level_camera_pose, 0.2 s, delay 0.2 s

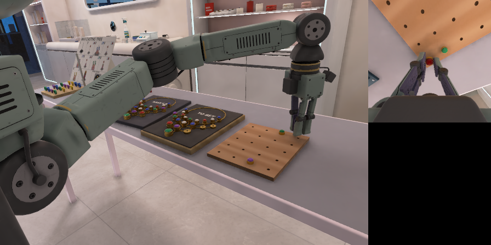R 281 300 595, 0 100 0, -24 0 97, 18. Base. Camera 346, -3 40 91, 100 9 0
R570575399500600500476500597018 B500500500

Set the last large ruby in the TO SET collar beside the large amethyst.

R554567402500600500476500597000
